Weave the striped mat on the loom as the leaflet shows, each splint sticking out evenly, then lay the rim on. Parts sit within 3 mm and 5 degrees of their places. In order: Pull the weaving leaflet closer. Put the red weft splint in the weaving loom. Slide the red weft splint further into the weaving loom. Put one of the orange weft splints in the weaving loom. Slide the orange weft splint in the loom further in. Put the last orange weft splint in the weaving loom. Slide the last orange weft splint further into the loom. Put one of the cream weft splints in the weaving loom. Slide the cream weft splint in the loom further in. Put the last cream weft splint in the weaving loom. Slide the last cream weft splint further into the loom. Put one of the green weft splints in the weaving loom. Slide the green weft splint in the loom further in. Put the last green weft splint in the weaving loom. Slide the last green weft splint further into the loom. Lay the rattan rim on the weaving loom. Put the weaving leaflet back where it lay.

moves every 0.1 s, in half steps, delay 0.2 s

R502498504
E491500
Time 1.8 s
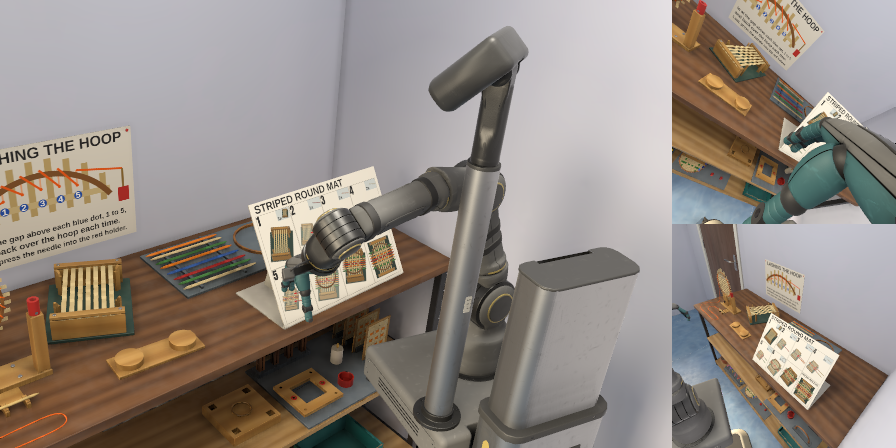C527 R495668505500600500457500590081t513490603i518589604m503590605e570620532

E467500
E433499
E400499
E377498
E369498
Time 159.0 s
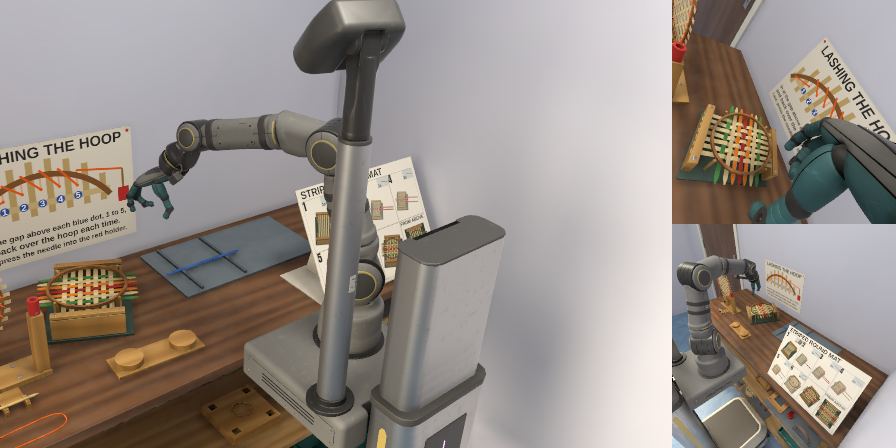C527 R411671586500600500404500527055t514499602i515583604m504549594e507611548

Rt499498500m500508500
Rt499502500i500498500m500498500
R513496510498502499500t500511501i500492501m500490500
R528494523498506496500t500513501i500487501m500488500
R554488543493512491500t500511501i500487500m500488500
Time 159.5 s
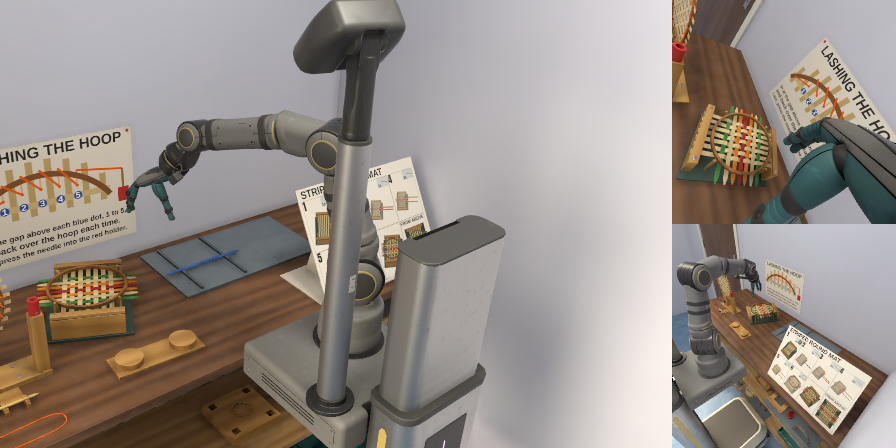C527 R411671586500600500404500527081t513490603i518588605m503588605e507611548

R578484562492516486500t500508501i500489500m500488500
R597480575490520482500t500504499i500490500m500489500
R607480583488522481500t500502498i500495500m500495500
R611478588488524481500t500505499i500496500m500497500
R612478589488524481500t500499500
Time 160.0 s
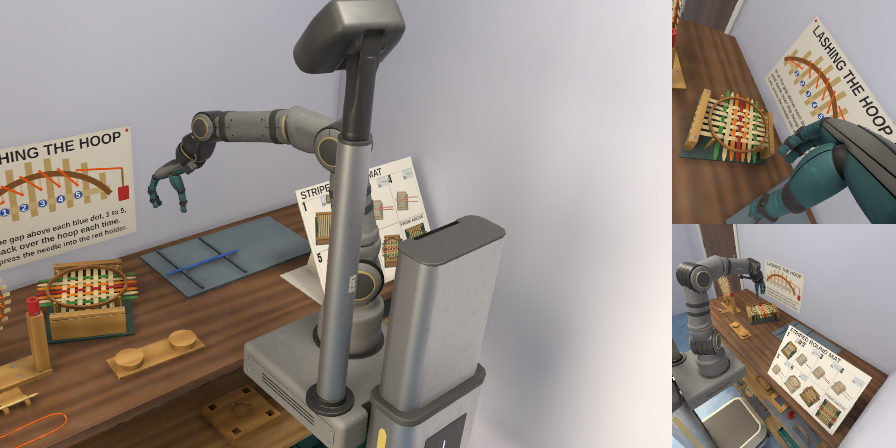C527 R422669594506600496406507534052t513505606i518570606m504569605e511610550

R613478587489524480500t500504500i500495499m500497499
R613480587489524480500t500502500i500499500m500499500
R613482587489522480500t500504500
R612484589490522482500t500504499
R611488591490520482500t500504500i500498500m500499500
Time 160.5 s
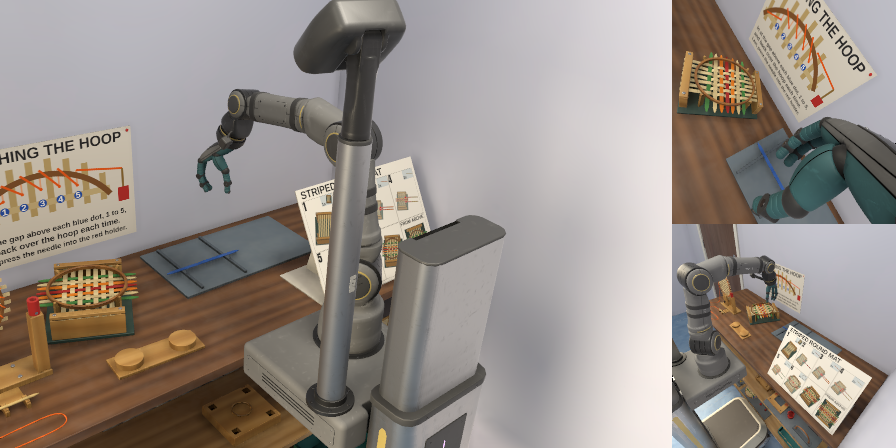C527 R445665611517597486415522548043t513509605i517564605m504565605e515610552

R610492590490518485500t500501500i501500500m500501500e453512526
R608496589492516486500t500501500i500501500m500501500
R605498589494514487500i500501500m500501500
R604502588495512488500
R602506587494512490500
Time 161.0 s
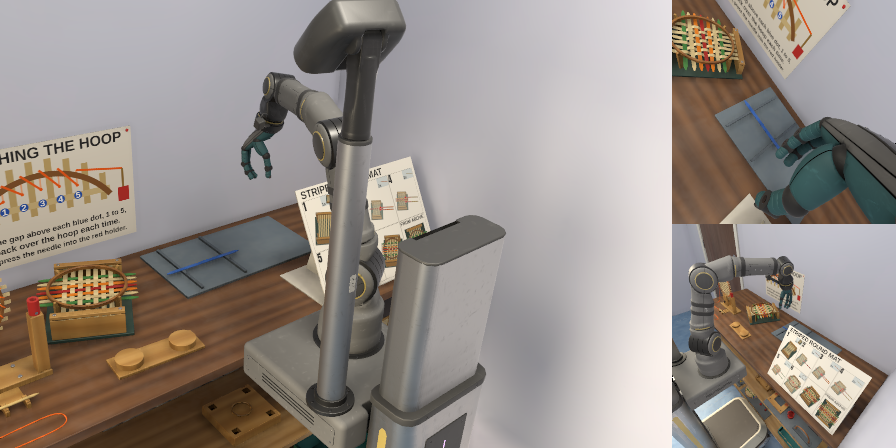C527 R468662629525594476426535557040t513512605i518565605m504566605e508612556

R600510586496510491500
R600512586495510493500
R598512585497508494500
R598514585497508494500
R598514585497508494500
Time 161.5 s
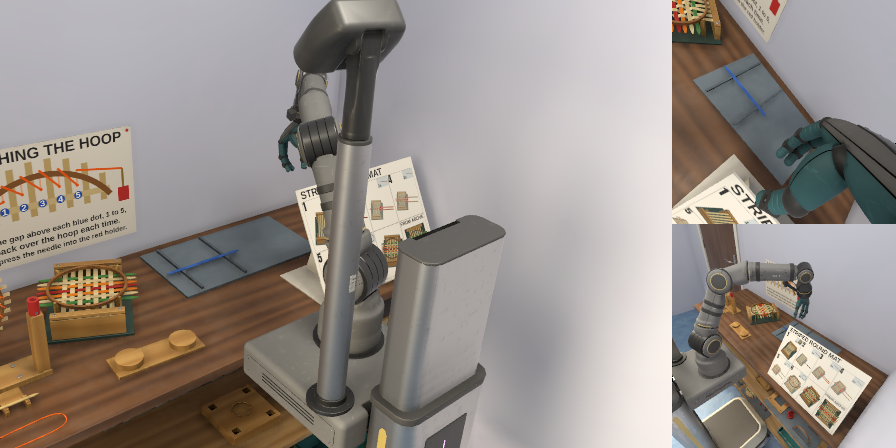C527 R488663647530591470433542561040t513513604i518565605m504566605e500618570

R597514584497508494500
R586512576497506494500
R571510560499506495500
R547508539
R526504520
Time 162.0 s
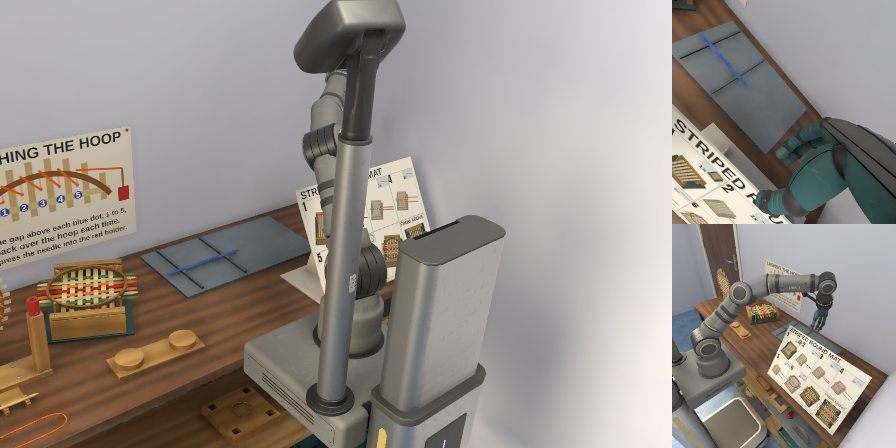C527 R506665662532589466438546564040t513513604i518565605m504566605e505629589

R509500508500500500500
hold
hold
hold
R512514500t500503500i500497500m500496500
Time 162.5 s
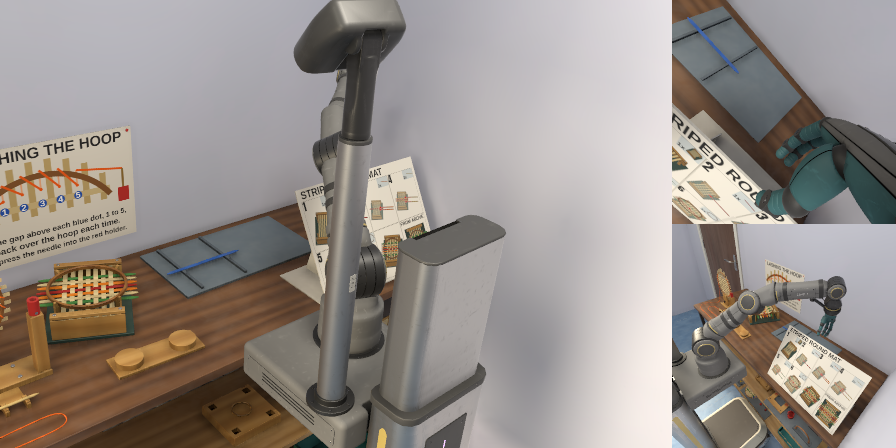C527 R514667669533588465440548564040t513513604i518565605m504566605e510634596

R525528501t500504500m500498500
R537542501t500502500m500498500
R544548500t500503500i500498500m500499500
R547552499t500506499i500495499m500497499e496502500
R548552500t500501500i500499500m500499500e498504503
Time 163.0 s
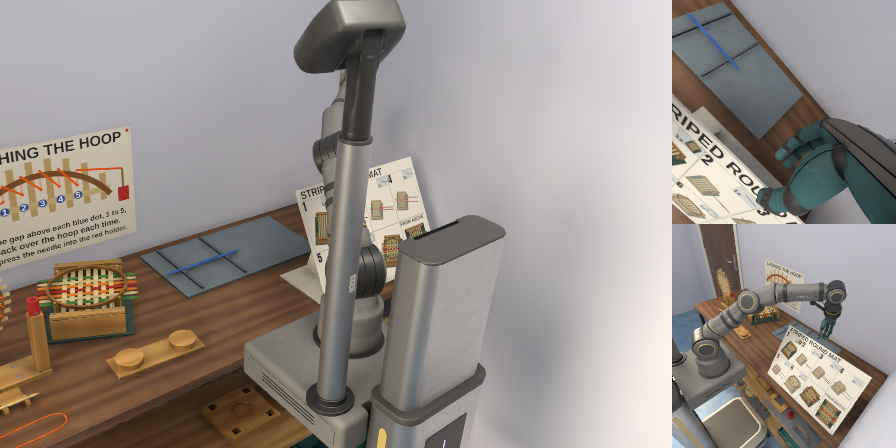C527 R517670669532588465440548564035t513516604i518563605m504563605e509634595

R544550500i500501500
R539544500
R528530500t500498500
hold
R504506500
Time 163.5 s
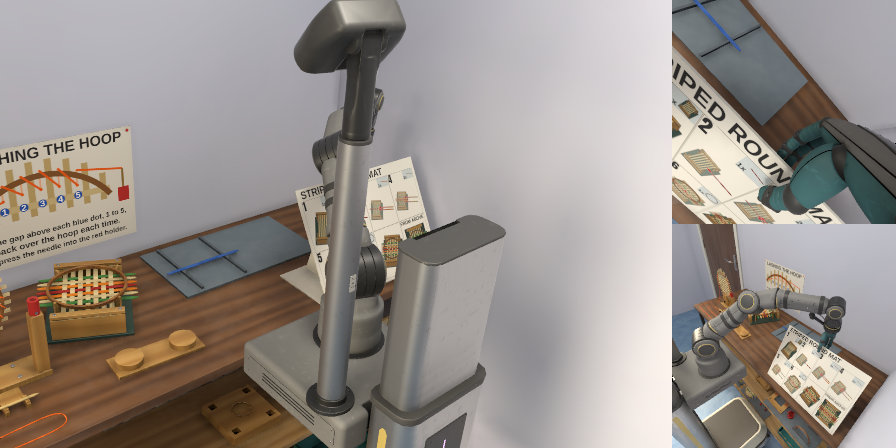C527 R526680669532588465440548564032t513518604i518561605m504562605e509634595

hold
hold
hold
Rt500505500i500495500m500495500
hold
Ri500495500m500495500
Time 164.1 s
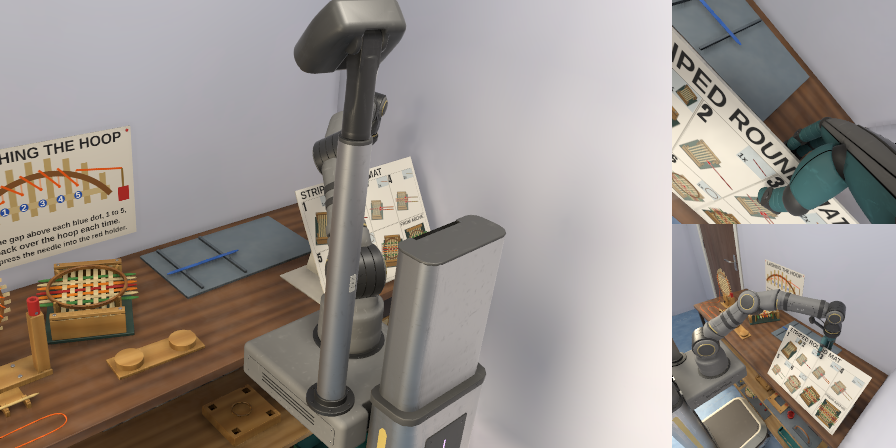C527 R528683669533588465440548564033t513516604i518562605m504562605e510634595

Rt500504500i500495500m500495500
Rt500503500i500495500m500495500
Rt500503500i500495500m500495500
Rt500504500i500495500m500495500
Ri500495500m500495500
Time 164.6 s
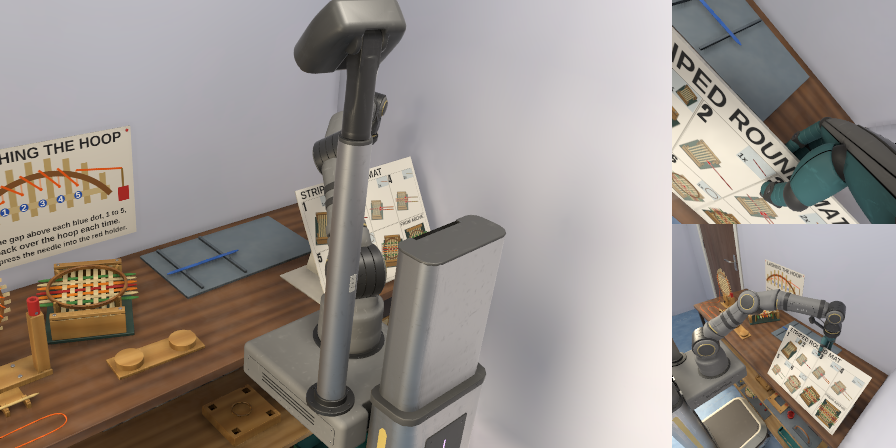C527 R528683669533588465440548564020t513522604i518554605m504555605e510634595

Rt500504500i500495500m500495500
Rt500504500i500494500m500495500
Rt500504500i500494500m500495500
Rt500504500i500494500m500494500
Rt499504500i500498499
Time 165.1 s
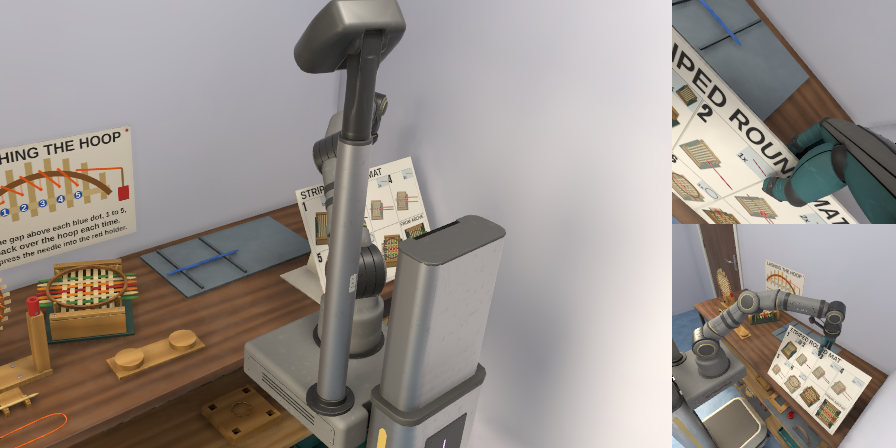C527 R528683669533588465440548564008t513527604i518547606m504547606e510634595

Rt499504500m500499499
R506496494t500506498i500494498m500497498
R515488486t502518492i499487494m500493496
R523482476t504529485i498480490m501489494
R529476471t504531483i498478488m501489494
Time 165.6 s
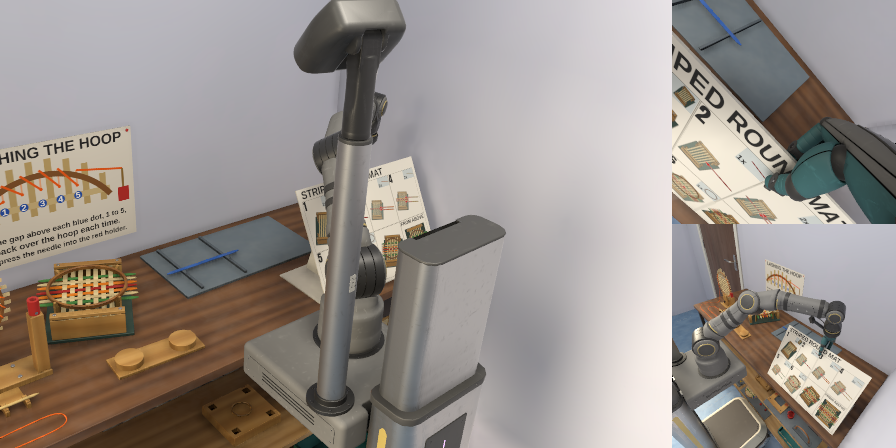C527 R528683669533588465440548564000t513530605i518542606m504543605e510634595

R528472468i500478488
R526466471
R519462479
R513456486
R506462494498500499500
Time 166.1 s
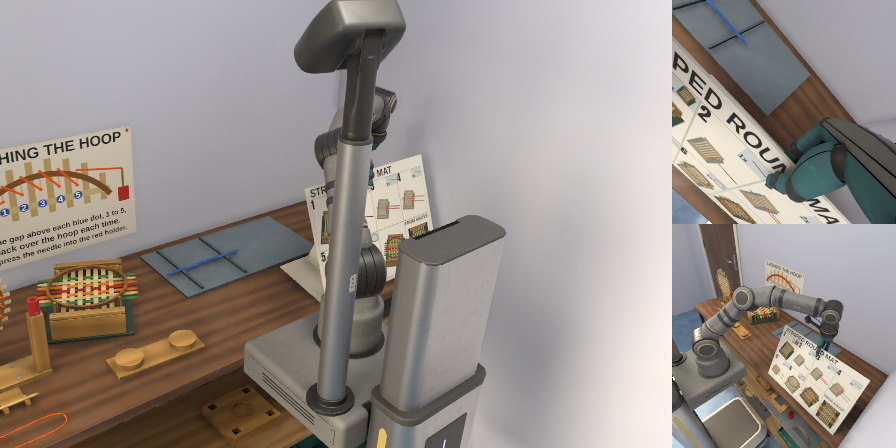C527 R533679664532588465440548564000t513532604i517541605m503542605e510629591

R501472498
hold
R498494499
hold
hold
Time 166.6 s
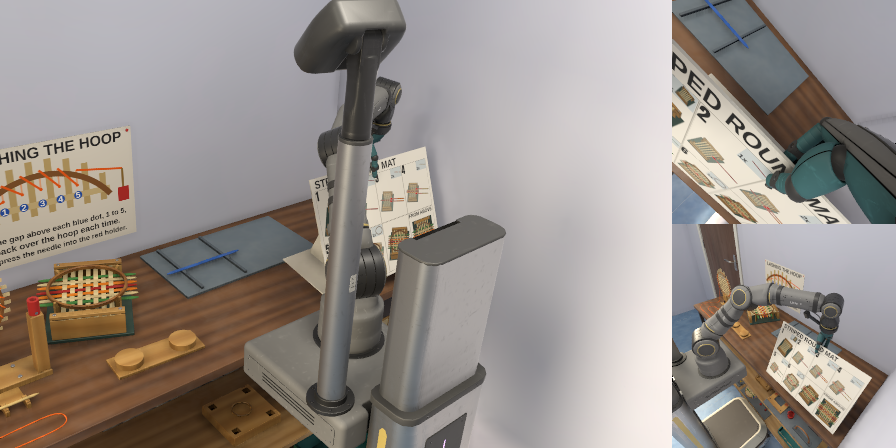C527 R535672662533588465440548564000t513532604i518541605m503542605e512628590

R486498487
R472498477
R456498460
R445498452
R439498446
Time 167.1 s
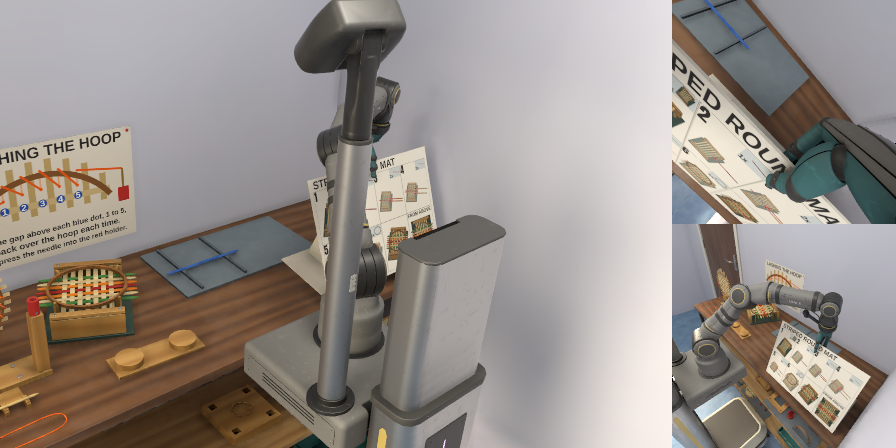C527 R533672660532588465440548564000t513532604i518541605m503542605e511627588

R436498444e476464430
R437498442498498499500
R437498442
R437498442
R440500444
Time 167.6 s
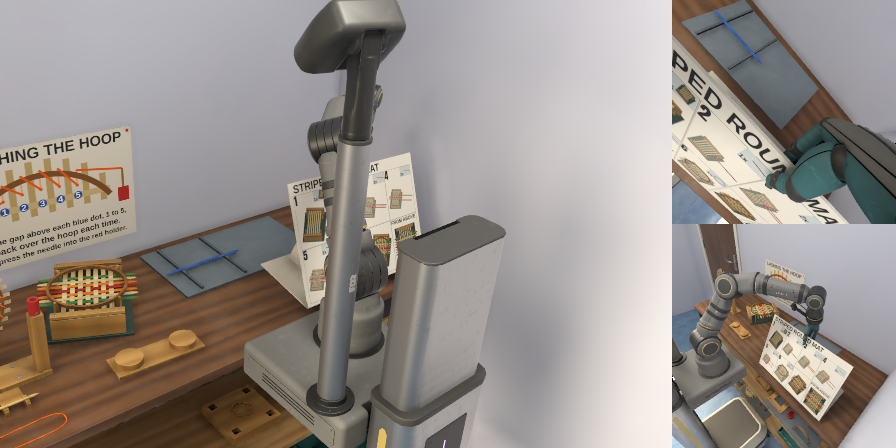C527 R523672651533588465440548564000t513532604i518541605m503542605e506619575

R448510454t504531482
R462520466
R476528481
R485530494
R486526508
